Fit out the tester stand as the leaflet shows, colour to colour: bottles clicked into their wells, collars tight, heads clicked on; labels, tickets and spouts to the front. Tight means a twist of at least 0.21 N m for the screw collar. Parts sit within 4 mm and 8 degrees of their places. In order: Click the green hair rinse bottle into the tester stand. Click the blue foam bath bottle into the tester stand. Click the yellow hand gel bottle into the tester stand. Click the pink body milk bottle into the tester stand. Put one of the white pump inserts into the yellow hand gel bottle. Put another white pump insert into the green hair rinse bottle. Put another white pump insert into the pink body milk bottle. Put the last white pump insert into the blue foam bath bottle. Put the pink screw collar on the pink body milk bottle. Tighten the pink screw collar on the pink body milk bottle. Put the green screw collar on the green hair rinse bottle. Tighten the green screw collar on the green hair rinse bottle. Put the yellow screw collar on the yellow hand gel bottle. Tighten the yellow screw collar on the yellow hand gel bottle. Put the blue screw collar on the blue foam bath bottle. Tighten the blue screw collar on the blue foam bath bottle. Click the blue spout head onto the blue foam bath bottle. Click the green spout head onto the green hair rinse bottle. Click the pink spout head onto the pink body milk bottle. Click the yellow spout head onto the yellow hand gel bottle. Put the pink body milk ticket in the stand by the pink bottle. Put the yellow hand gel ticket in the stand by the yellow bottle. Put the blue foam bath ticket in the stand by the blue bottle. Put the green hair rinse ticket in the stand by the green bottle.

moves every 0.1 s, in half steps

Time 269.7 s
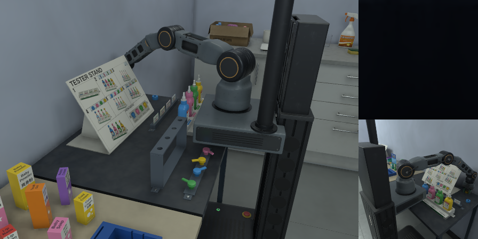C526 R437651615500600500511500599034e496560571

hold
R502498500
R504482500
R510466499500496500500
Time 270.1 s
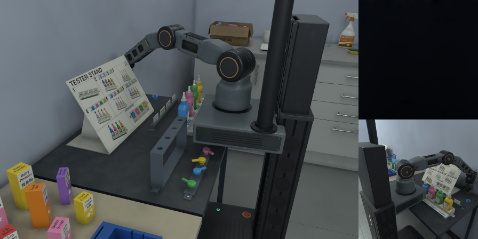C526 R437650615500600500511500599032e496559571

R526456495500484500500
R550458493500470500500
R575456490500458500500
R593452487500448500500
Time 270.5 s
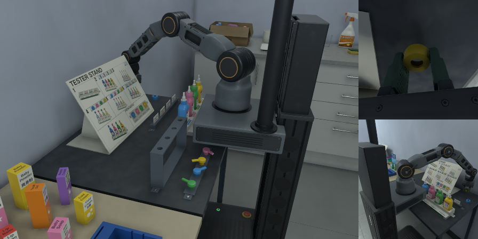C526 R447641614499600500492500600032e502544569

R603450485500442498500
R605450483500440498500
R605450483500440498500
R605450485498440500500
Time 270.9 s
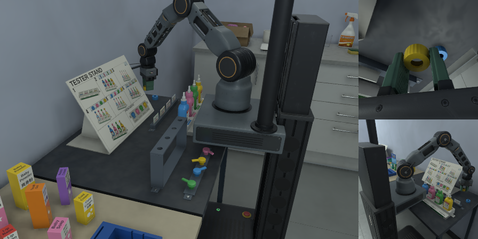C526 R468631610499600501452499588032e514525566

R607450485498440500500
R607450485500440498500
R605450483500440498500
R605450483500440498500
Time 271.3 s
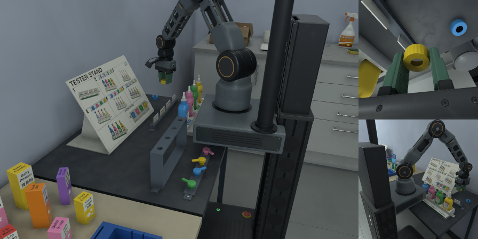C526 R490621607499600501420499560032e529511560

R605450485498440498500
R605450485498440498500
R605450485500440500500
R601452487500442500500
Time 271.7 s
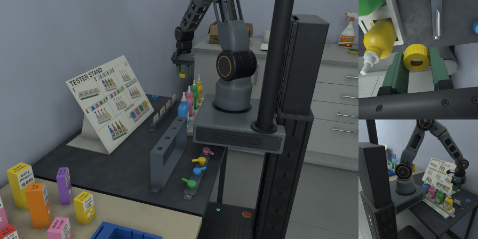C526 R512610603499600500402499521032e543502550

R589458488500448498500
R571470492500460498500
R544490494500474498500
R522508497498486498500
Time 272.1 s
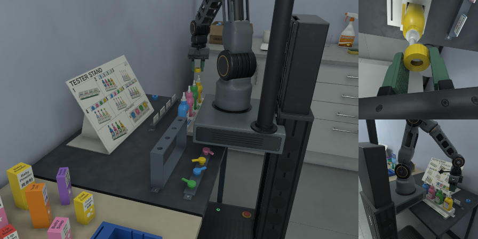C526 R527604601499600501400499491032e550499541

R508512500
R502504502500498500500
hold
hold
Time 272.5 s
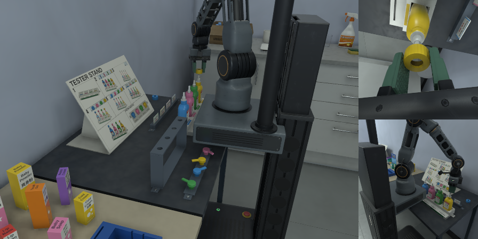C526 R528606601500600500401500488032e550499542

R500512500
R500526498
R500538498
R498542500
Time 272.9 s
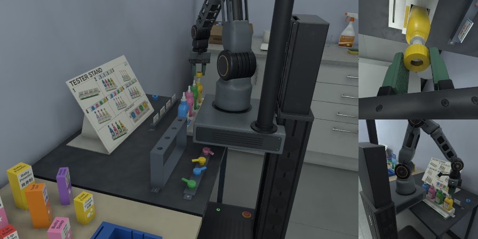C526 R528610601500600500401500489032e549500545

R500538500
R500530500
R500524500
R500522500500504500500
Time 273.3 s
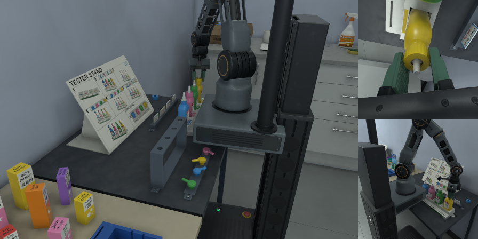C526 R528617601500600500401500489032e547502551

R502514500500522500500
R504506500502546500500
R506504500500576500500
R508504498500598500500
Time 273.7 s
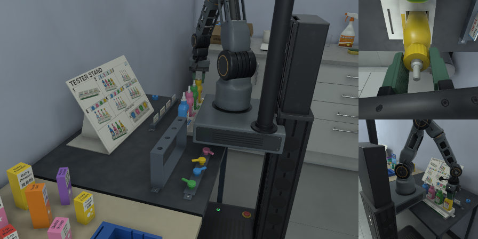C526 R529619601500600500402500519032e547502552

R508504498500608500500
R506504496500612500500
R506504494500612500500
R504504494500612500500
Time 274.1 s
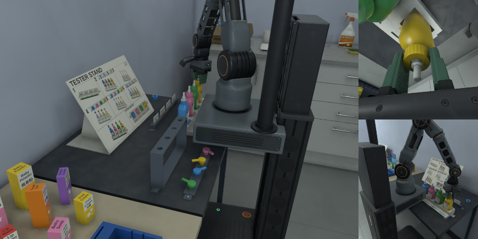C526 R530619600500600500436500577032e548502551

R502504494500612500500
R500504494500612500500
R498504494500612500500
R496504494500612500500
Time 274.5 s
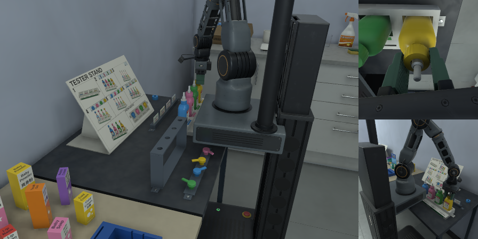C526 R530619598499600500520500598032e548501550

R496504494500612498500
R494504496500612498500
R492504496500612500500
R492504498500612500500
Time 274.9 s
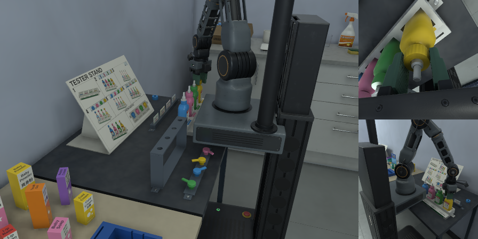C526 R529619597499600500584500554032e548501549

R492504500500612500500
R492504502500610500500
R492504504500612500500
R492504506500612500500
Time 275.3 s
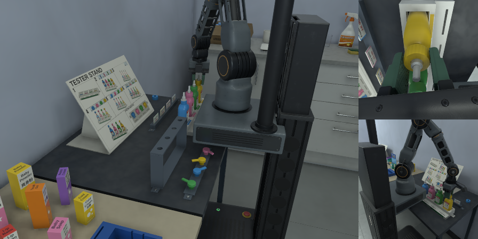C526 R528619596499600501598501478032e547501549

R492504506500612500500
R494504508500612500500
R496504510498612500500
R496504510498610500500
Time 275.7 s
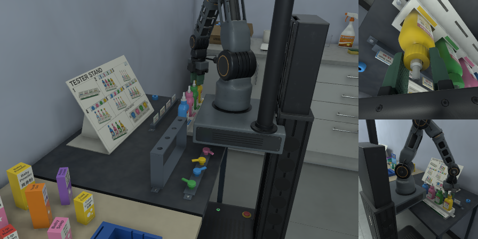C526 R526619598499600501552501415032e546502550

R498504510500610500500
R500504510500612500500
R501504510500612500500
R503504510500612500500
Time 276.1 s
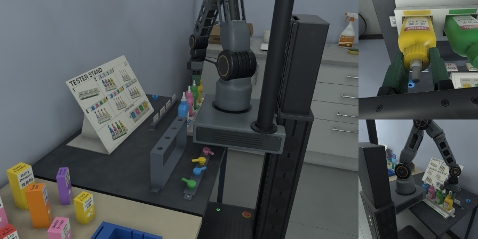C526 R526619599500600501476501403032e546502551

R503504510500612500500
R506504508500604500500
R504504506500568500500
hold
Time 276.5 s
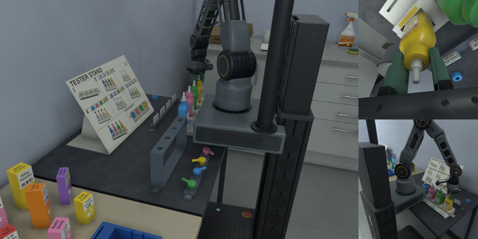C526 R527619600500600501422500437032e546502552

hold
hold
R500500500
hold
hold
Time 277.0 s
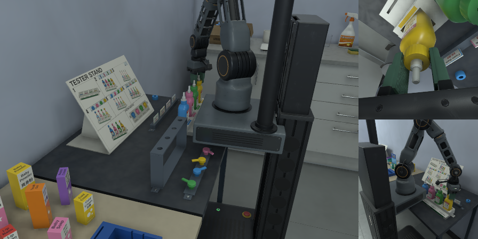C526 R527619600500600501419501441032e546502552

hold
R500500502500500500510
hold
hold
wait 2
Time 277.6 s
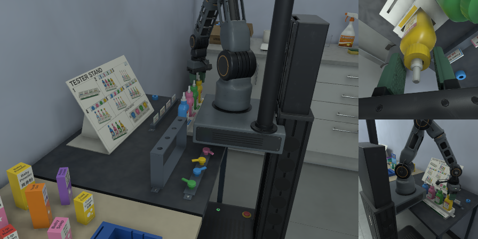C526 R527619601500600501419501441042e546502552

hold
R500500498500492500500
R500502498498472502500
R500504496498444502500
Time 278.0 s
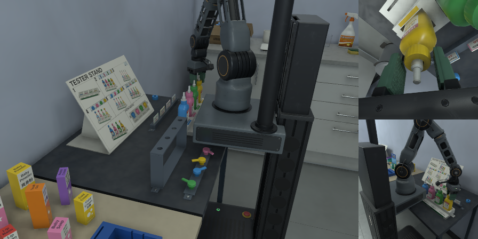C526 R527620600499600500428500431042e546502552

R500502494500416500500
R500500492502396500500
R502500494500388500500
R504500496500386500500
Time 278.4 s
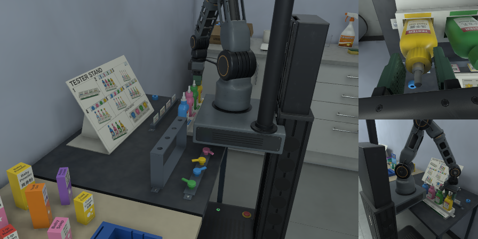C526 R527620599500600500494500400042e546502552

R506500496500386500500
R506500498500386500500
R504500500500386500500
R502500502500386500500
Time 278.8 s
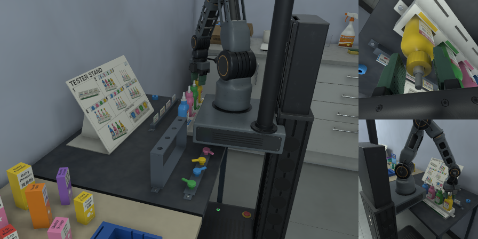C526 R528620599500600501569501427042e547502551

R500500500500386500500
R500500498500386500500
R500500500500386500500
R500500500500386500500
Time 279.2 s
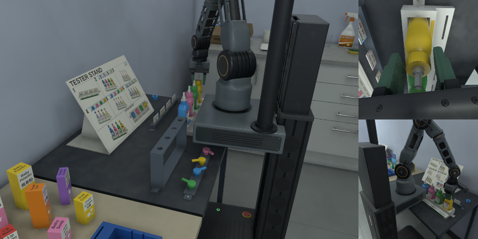C526 R528620599500600501600500501042e547502551

R500500500500386500500
R500500500500386500500
R500500500500386500500
R500500500500386500500
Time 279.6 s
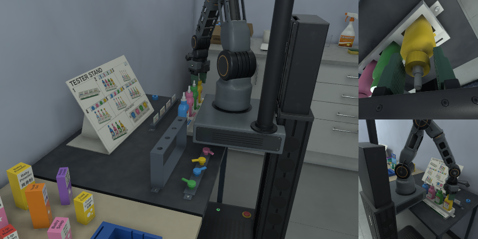C526 R528620599500600500568500574042e547502551

R500500500500386500500
R500498500500386500500
R500498500500388500500
R500500500502388500500
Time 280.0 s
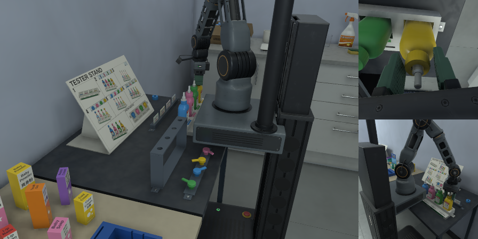C526 R528620599500600500493500600042e547502551

R500500500502386500500
R500500500500402500481
R500500500500446500500
R500500500500482500500
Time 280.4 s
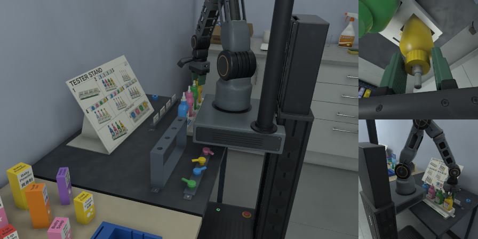C526 R528620599500600501442499582038e547502551

R500500500500498500500
hold
hold
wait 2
R500500502500522500500
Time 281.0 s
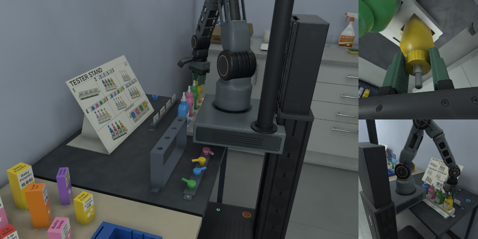C526 R528620599500600500441499581032e547502551

R500500502500546500500
R498500502500574500500
R498500502500594500500
R498500502500604500500
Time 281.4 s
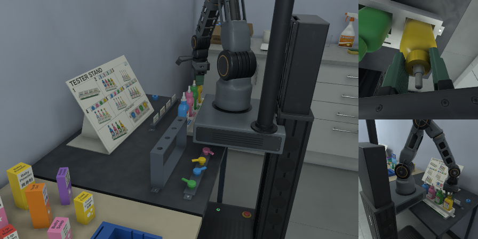C526 R528620599500600501485499599032e547502551

R498500502500606500500
R498500502500606500500
R498500502500606500500
R500500502500608500500
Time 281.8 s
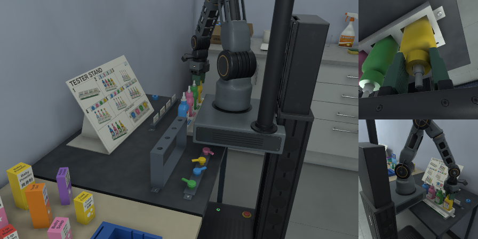C526 R528620599500600501557499582032e547502551

R500500502500608502500
R500500504500606502500
R500500504500606502500
R500500504500608500500
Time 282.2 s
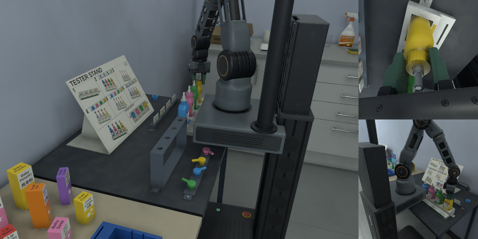C526 R528620598500600501599500511032e547502551

R500500504500608500500
R500500504500606502500
R500500504500606502500
R500500504500608500500
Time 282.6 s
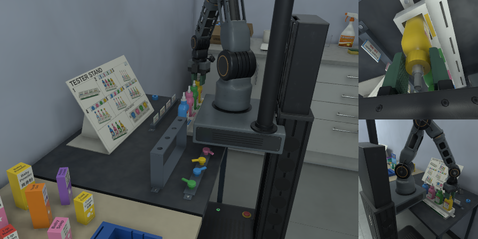C526 R528620599500600500580500439032e547502551

R500500504500608500500
R502500504500606500500
R502500502500602500500
R502500502500582500500
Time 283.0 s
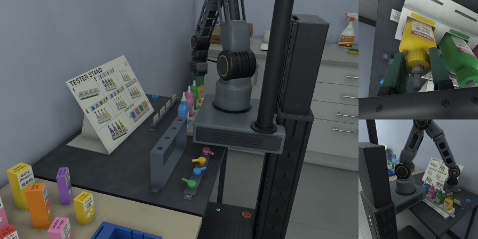C526 R528620599500600500526500404032e547502552

R502500502500558500500
R502500502500546500500
R502500502500540500500
R502500502500526500500
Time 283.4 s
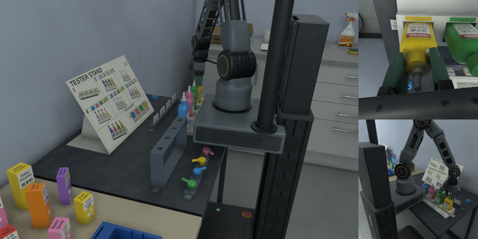C526 R528620599500600500491500400033e547502552

hold
hold
R500500502500512500500
R500500502500522500500
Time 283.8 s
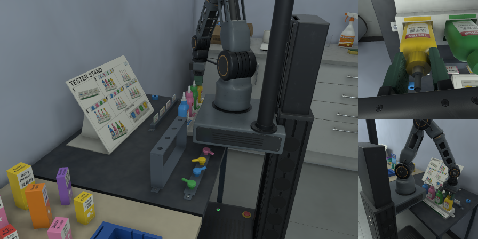C526 R528620599500600500484500401032e547502552

R500500502500518500500
hold
hold
R498500502500502500517
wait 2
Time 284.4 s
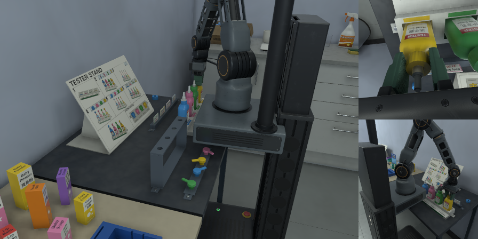C526 R528620599500600500477500403032e547502552

hold
R500500500
hold
R500496500
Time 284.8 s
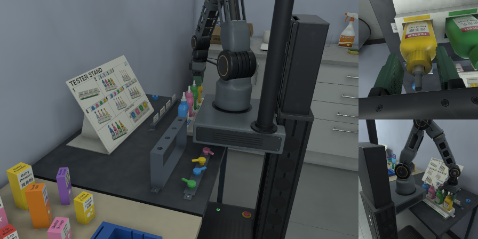C526 R528620599499600500476500403049e547502552

R500480500
R500460500
R500440500
R498432500500498500500
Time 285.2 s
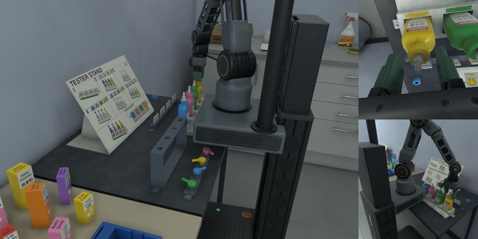C526 R528615599499600500476500403049e549500546

R492446504500486500500
R482466509500472500500
R469484516500452500500
R459496522500436500500
